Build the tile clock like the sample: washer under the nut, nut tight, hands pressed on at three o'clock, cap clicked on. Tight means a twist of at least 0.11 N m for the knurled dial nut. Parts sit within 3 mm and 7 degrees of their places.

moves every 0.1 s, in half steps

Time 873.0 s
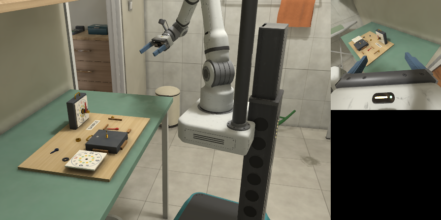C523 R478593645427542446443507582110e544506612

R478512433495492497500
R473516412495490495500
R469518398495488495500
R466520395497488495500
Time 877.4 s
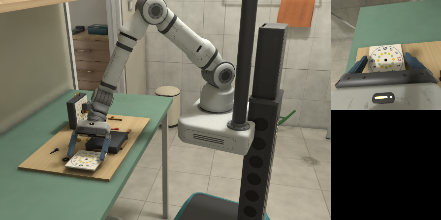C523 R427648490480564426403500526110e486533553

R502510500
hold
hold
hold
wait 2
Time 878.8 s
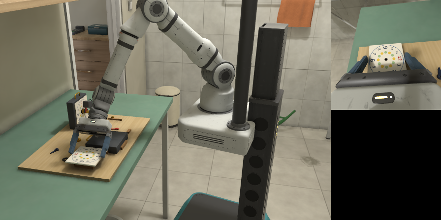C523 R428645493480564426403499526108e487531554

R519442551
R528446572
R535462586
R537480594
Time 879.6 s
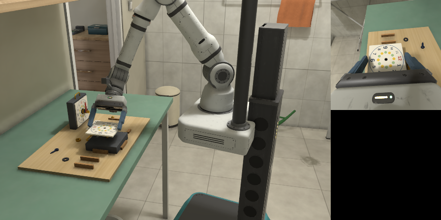C523 R440635523480564426403499526108e498518572

R508506525
R505506511
R503506503
hold
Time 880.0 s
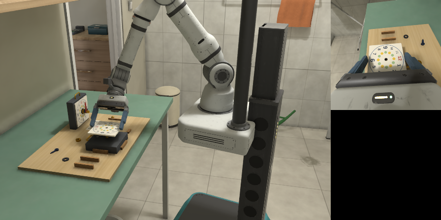C523 R441637526480564426403499526108e498518574

hold
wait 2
R498502499
R498506499
R498508499
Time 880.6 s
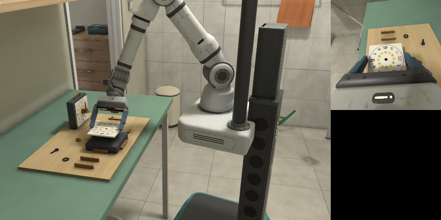C523 R440638525480564426403499525108e497519574

R500510498
R500510500
R500510500
R500510502
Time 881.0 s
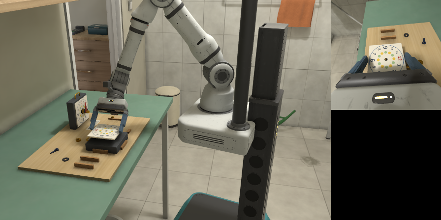C523 R440640525480564426403499526108e495520574

R500510500
R500510500
R500510500
R502510500
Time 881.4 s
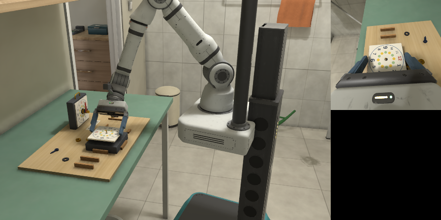C523 R440642525480564426403499526108e494522573

R502510500
R500512500
R500510502
R500510502
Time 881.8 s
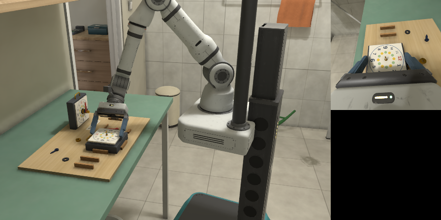C523 R440644525480564426403499526108e492523573

R500508500
hold
hold
hold
R500500500500500500510
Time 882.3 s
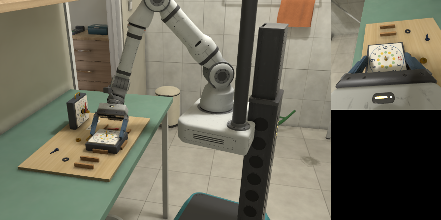C523 R440645525480564426403499526108e491524573

hold
R500494500
R500484500
R492470494
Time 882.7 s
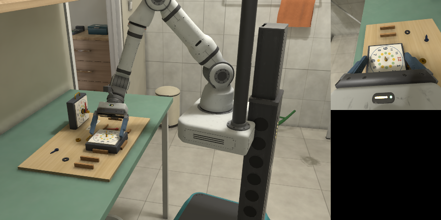C523 R440644525480564426403499526110e492523573

R477456483500502500500
R455454466500504500500
R434468448498506500500
R421486437498508500500
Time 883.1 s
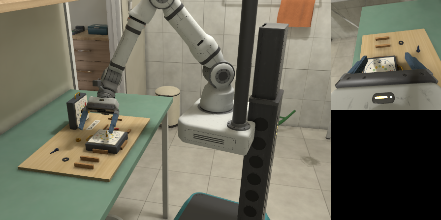C523 R430636517478564426404499529110e494521570

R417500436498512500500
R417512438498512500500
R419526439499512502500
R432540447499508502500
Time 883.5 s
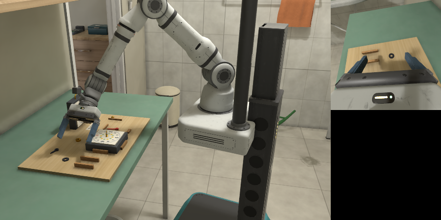C523 R413639504472563428407499536110e487529563

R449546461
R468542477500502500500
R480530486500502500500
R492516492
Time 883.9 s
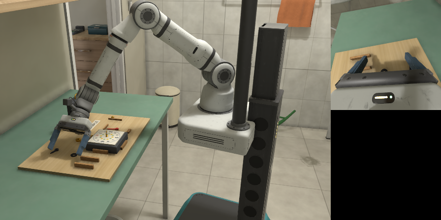C523 R406647499471563428407499537110e480538558

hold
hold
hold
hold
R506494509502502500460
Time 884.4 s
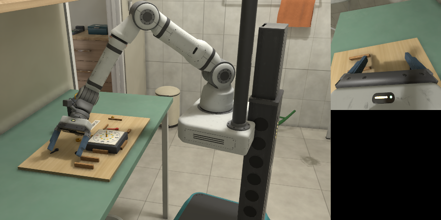C523 R407647499471563428407499537110e480538558

R512490518505508497460
R519492528517526492460
R525498535529544485460
R530506538531550482460
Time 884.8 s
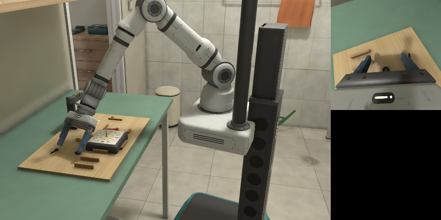C523 R411646505462574445417500556082e486531557

R528510539523544484460
R520516530514528488460
R510512516
R505508505
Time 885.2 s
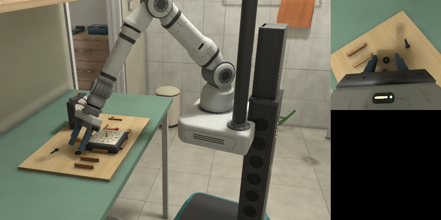C523 R414648510459581458428500569046e491527555

R502502501500500500500
hold
R500500500
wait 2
R500506500
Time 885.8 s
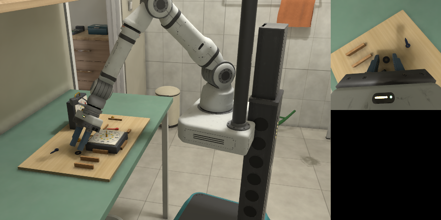C523 R414649510459581458428500570038e491528555

R500512498
R500518498
R500520498
R500516500
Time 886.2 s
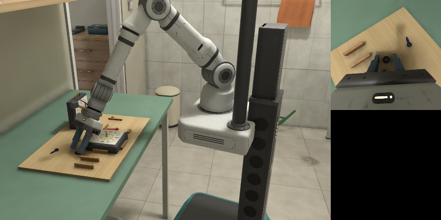C523 R414652510459581458428500570038e489530554

R500510500
hold
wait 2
R500500500500500500462
hold
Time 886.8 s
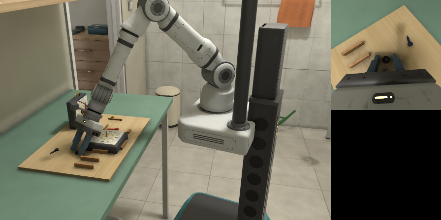C523 R414653510459581458428500569038e488530554

hold
hold
hold
hold
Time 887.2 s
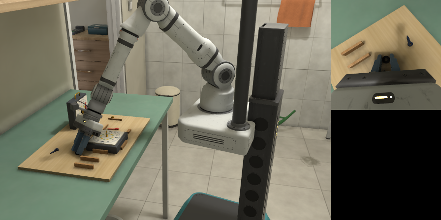C523 R414653510459581458428500569023e488530554

R502494501
R505482503
R512458507
R522432515
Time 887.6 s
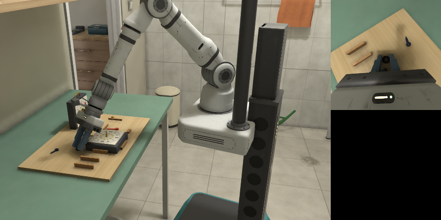C523 R416648511459581458428500569023e491528555

R543422527500502500500
R565432540
R579454547
R584480552500502500500
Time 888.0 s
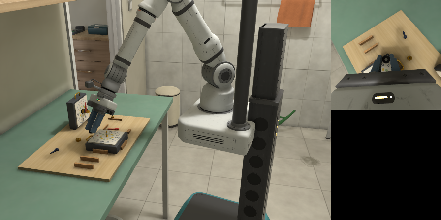C523 R429635519458580458429499570023e505515562

R574498544
R553506532
R529508518
R514510509
